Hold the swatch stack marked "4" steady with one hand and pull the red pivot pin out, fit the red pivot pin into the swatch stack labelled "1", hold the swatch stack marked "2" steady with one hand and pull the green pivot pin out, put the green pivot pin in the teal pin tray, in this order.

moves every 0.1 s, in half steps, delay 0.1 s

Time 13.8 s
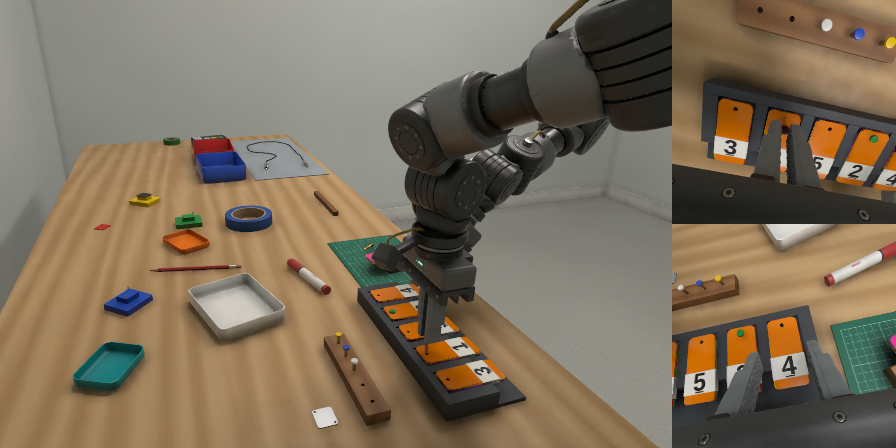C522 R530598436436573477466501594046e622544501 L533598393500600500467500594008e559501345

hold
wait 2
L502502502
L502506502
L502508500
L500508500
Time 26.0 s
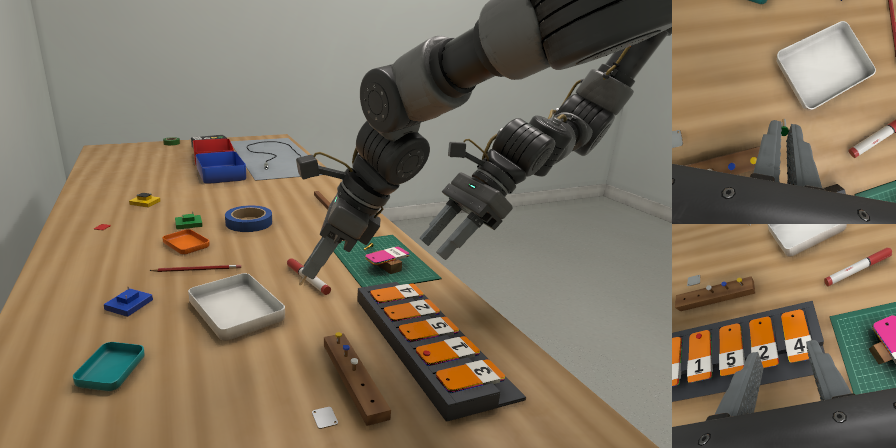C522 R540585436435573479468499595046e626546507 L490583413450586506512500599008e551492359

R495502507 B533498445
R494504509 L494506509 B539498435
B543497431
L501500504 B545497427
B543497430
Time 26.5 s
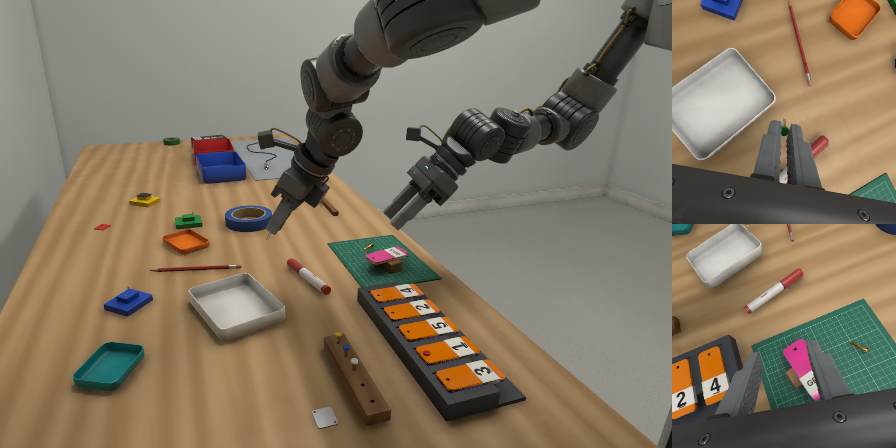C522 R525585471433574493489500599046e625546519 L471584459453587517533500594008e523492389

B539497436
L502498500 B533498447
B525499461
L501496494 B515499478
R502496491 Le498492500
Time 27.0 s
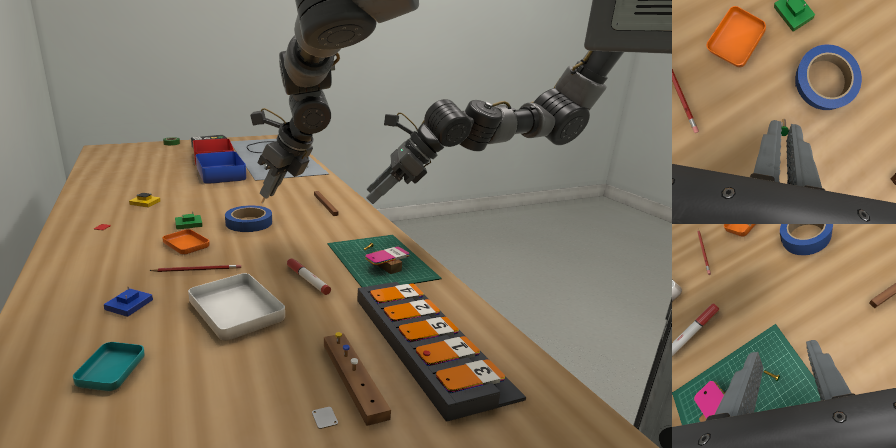C522 R519586504433574506509500600046e627546532 L464584502457587525550500586008e499492428

L502494489
hold
hold
hold
hold
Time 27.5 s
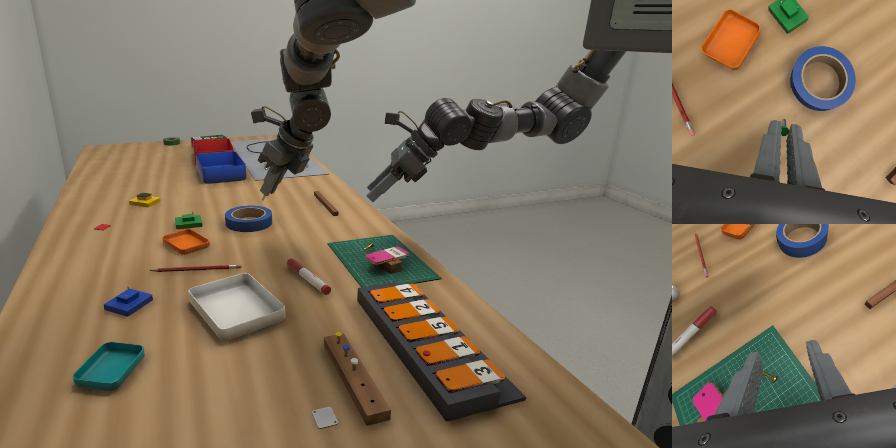C522 R519585504432573507509500600046e627546533 L464584502457586526551500586008e498491430

hold
hold
L497498482500498500500
L487500464500494502500
L475502433500490502500
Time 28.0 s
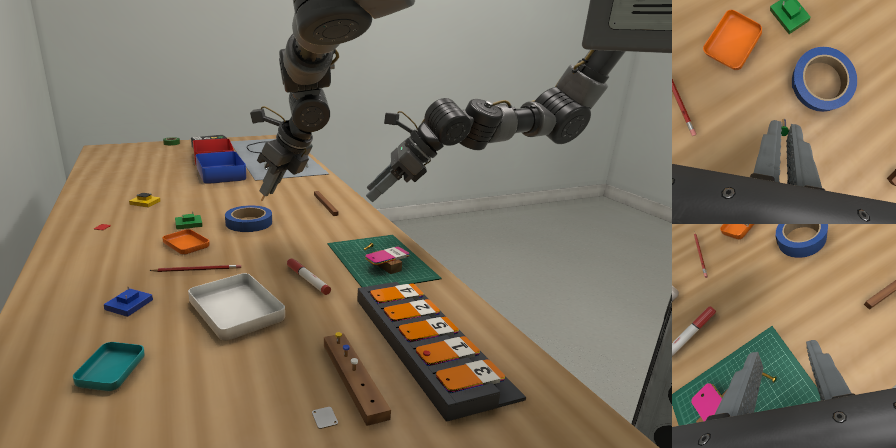C522 R519585504432573506509500600046e626546533 L463583501457586525550500587008e497491430

L466502407501486504500
L461500389501484504500
L460500385501482504500
L460500387501482504500
L458502388501482504500
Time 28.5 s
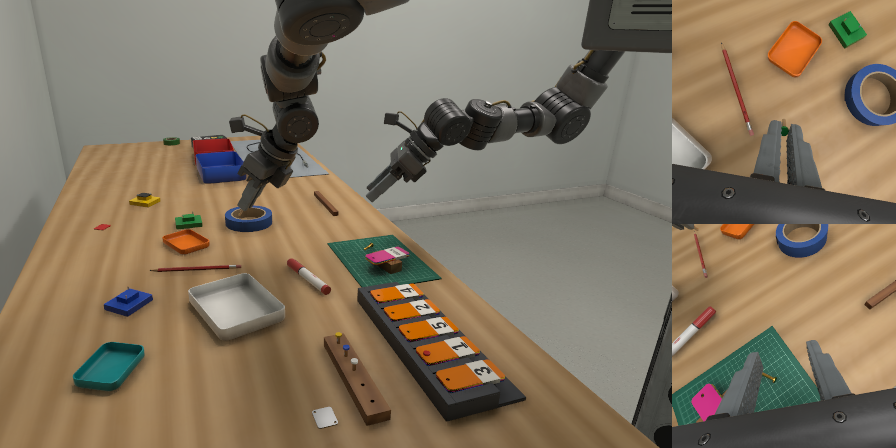C522 R519585504432573506509500600046e627546533 L455584477451585520539501592008e493490412

L458502388501482504500e497488419
L458502386501482504500e500488423
L460502385501482504500e502488426
L460502385501482504500e506490426
L460502387501482506500e509490429
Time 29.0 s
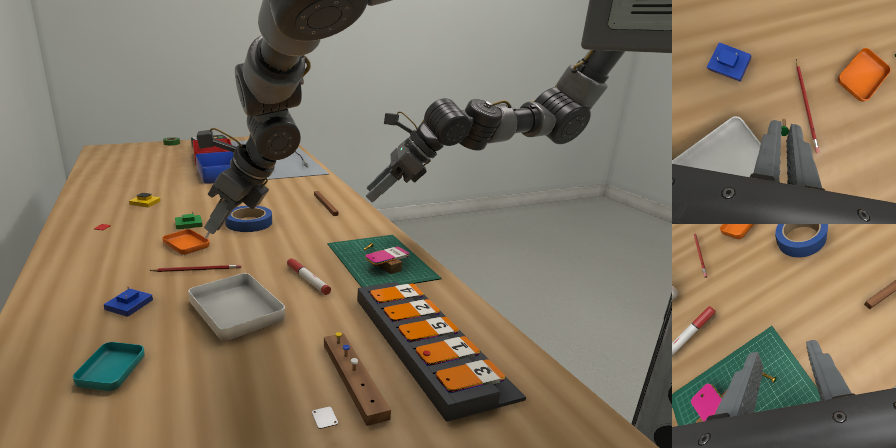C522 R519585504432573506509500600046e627546533 L445584450446583513525501597008e493488393

L458502388501482506500
L460502385501482506500
L460504385501482504500
L460510387501482504500
L461518391501482504500
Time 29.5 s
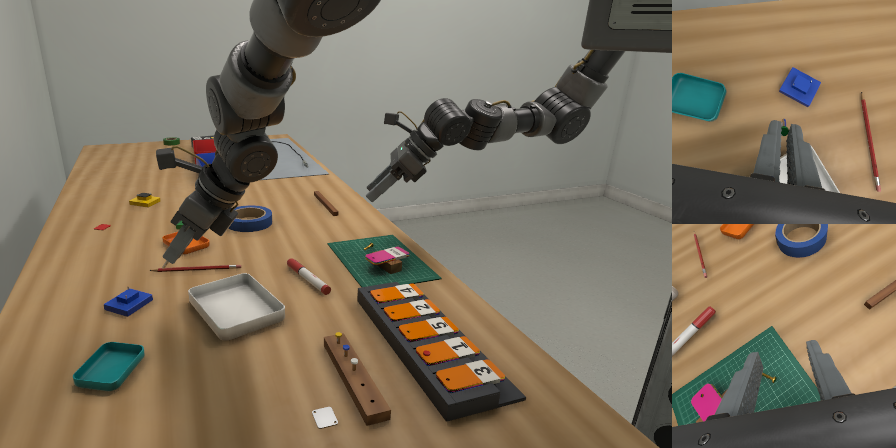C522 R519585504432573506509500600046e627546533 L435585423441581505510501600008e496486376

L461530393501484504500
L463538399501484504500
L466546405501486504500
L469548414501486504500
L477540433501490504500
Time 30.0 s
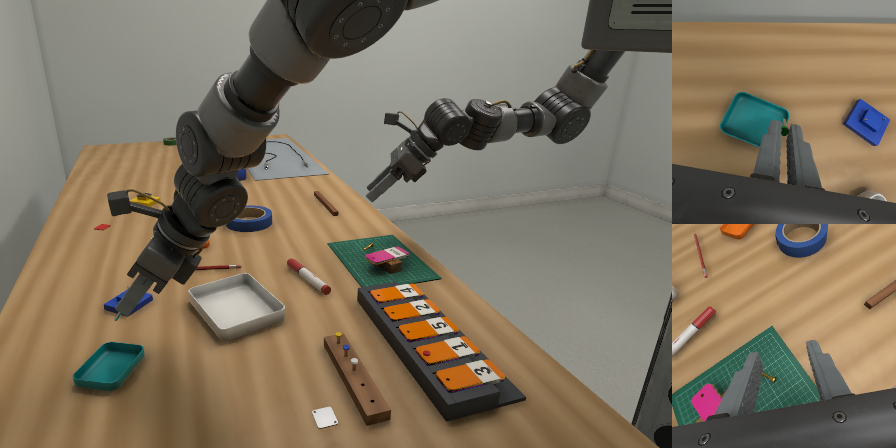C522 R519585504432573506509500600046e627546533 L427592400439579498497500600008e499490370

L486526456501492504500
L494512479
hold
hold
hold
hold
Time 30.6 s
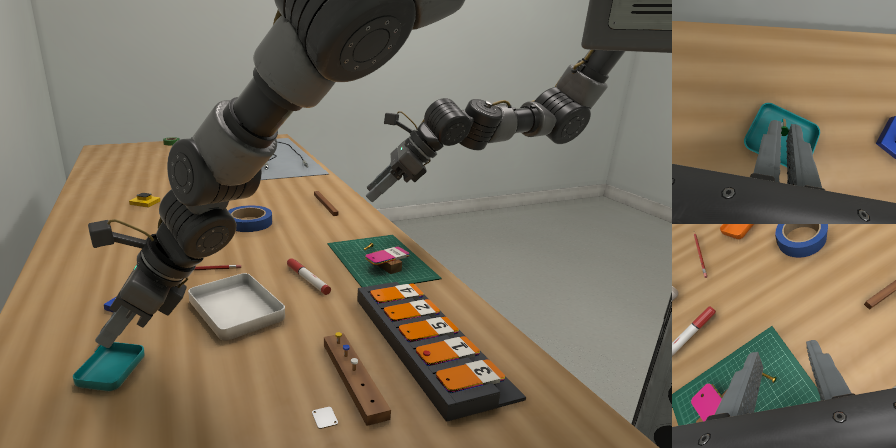C522 R519585504432573506509500600046e627546533 L423598390437578495492499600008e501495371

L502506502
L503514504e497506515
L503526506498502498500
L501532506
L501532506
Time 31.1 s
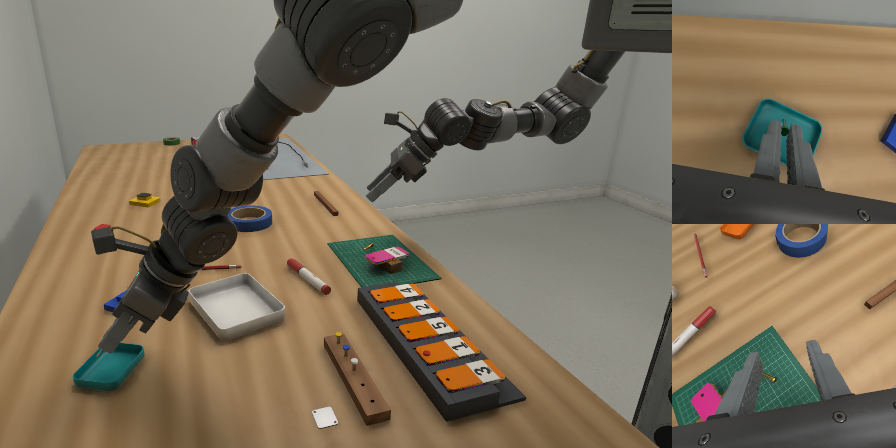C522 R519585504432573507509500600046e627546533 L424602391438578495492500600008e501497373

L500524502
L500514502
L502508500
hold
hold
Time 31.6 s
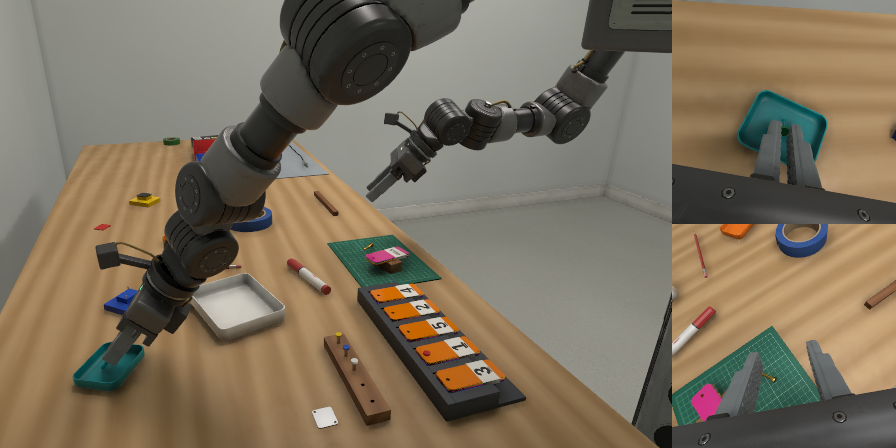C522 R519585504432573507509500600046e627546533 L424607391438578495493501600008e502502377

L500500500500500500514
hold
hold
hold
L500498502
L502486502
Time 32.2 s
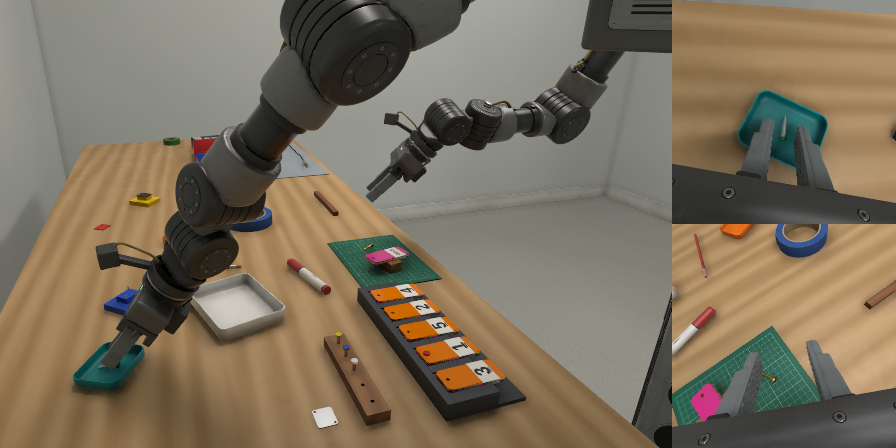C522 R519585504432573507509500600046e627546533 L424607391438578495493501600022e502502377

L506470501
L514446499
L526426499
L537408501
L544404504
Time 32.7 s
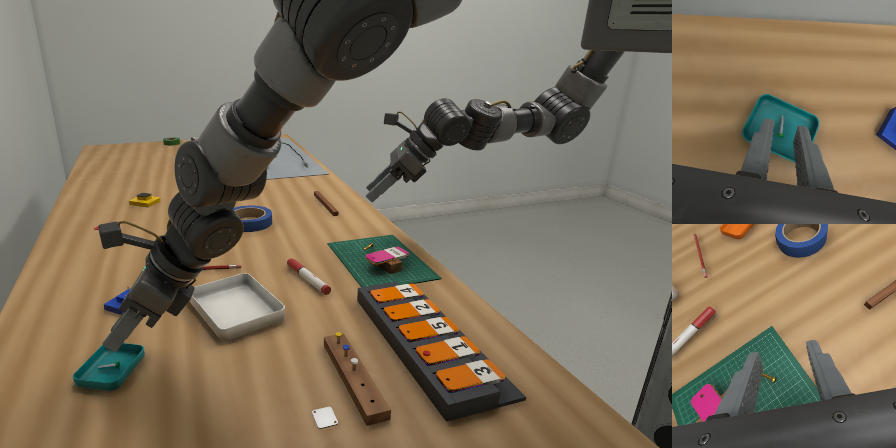C522 R519585504432573506509500600046e627546533 L426598391438578495492501600022e501493370

L537422503
L527446503
L513474502
hold
hold
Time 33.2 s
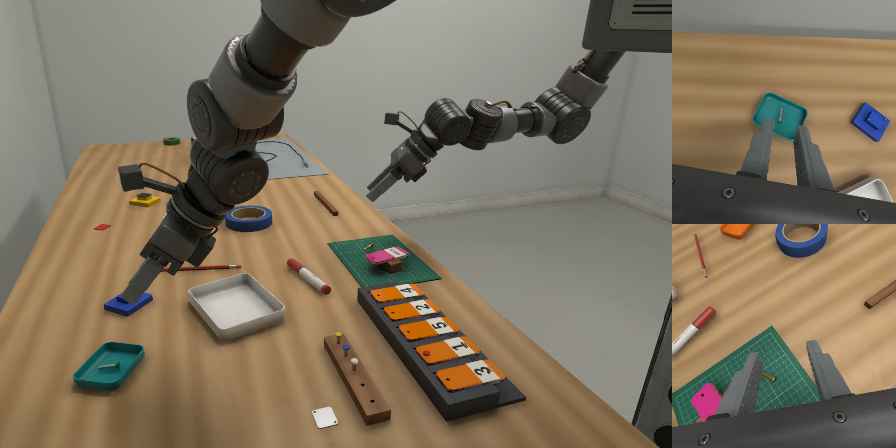C522 R519585504432573507509500600046e627546533 L434581392438578495493501600022e503481357

hold
hold
hold
hold
hold
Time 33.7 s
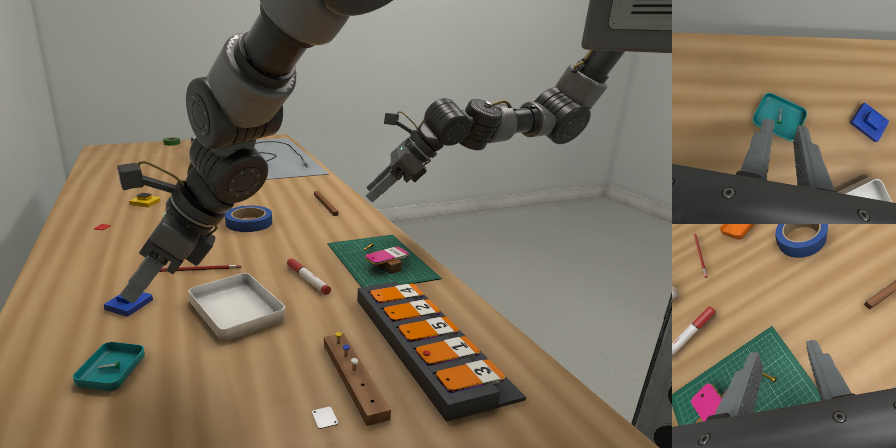C522 R519585504432573506509500600046e626546533 L434581392438578495493501600022e503481357

hold
hold
hold
hold
hold
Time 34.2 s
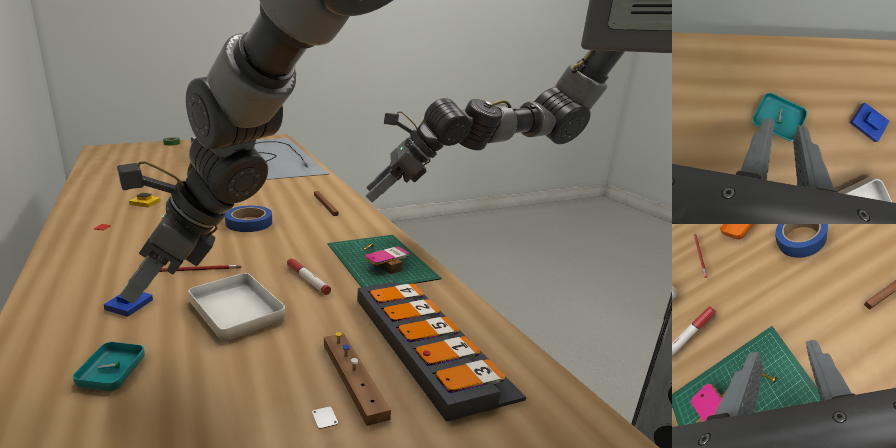C522 R519585504432573507509500600046e626546533 L434581392438578495493501600022e503481357

done
